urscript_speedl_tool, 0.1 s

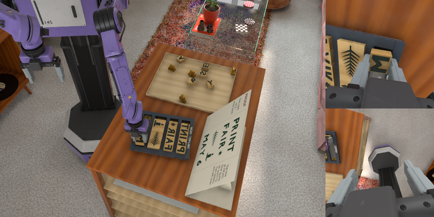R -400 744 706, 0 100 0, -100 0 -8, 94. L -89 1103 680, 10 99 -1, -98 10 19, 39. Base. Camera 1156, 1 79 61, 100 -1 0

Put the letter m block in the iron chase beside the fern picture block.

speedl(in_tool([0.000, 0.000, 0.000, 0.00, 0.00, 0.00]), a=5) # right
rq_move(0) # right
speedl(in_tool([0.004, 0.005, 0.021, -0.17, 0.01, 0.00]), a=5) # left
rq_move(176) # left
set_base([0.000, 0.000, 0.00])
